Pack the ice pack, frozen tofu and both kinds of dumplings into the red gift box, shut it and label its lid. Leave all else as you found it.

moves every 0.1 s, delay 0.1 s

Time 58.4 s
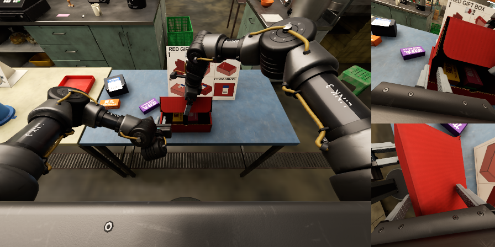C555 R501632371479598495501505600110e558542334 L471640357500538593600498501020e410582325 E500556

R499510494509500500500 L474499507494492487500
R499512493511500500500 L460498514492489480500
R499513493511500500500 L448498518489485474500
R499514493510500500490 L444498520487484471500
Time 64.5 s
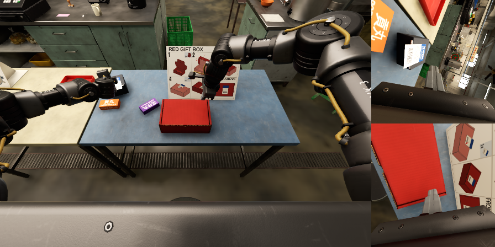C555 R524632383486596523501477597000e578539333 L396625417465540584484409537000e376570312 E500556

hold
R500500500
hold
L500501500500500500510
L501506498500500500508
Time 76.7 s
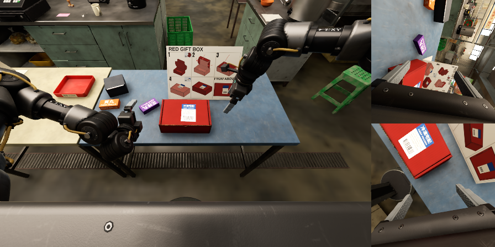C555 R551619365480598508534500594110e609532322 L448621351501541591501409541110e385560321 E500556

R504498500499501500500
R500500500
hold
hold
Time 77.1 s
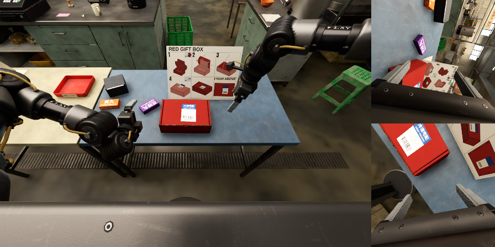C555 R553618365481598506535501594110e610532321 L448622351501541591501409541110e385560321 E500556

hold
hold
hold
hold
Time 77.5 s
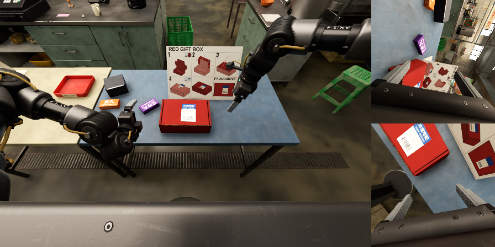C555 R553618365481598506535501594110e610532321 L448622351501541591501409541110e385560321 E500556

hold
hold
hold
hold
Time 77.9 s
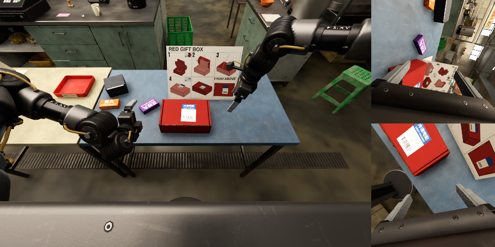C555 R553618365481598506535501594110e610532321 L448622351501541591501409541110e385560321 E500556

hold
hold
hold
hold
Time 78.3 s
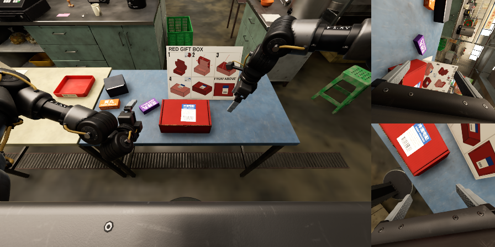C555 R553618365481598506535501594110e610532321 L448622351501541591501409541110e385560321 E500556

done
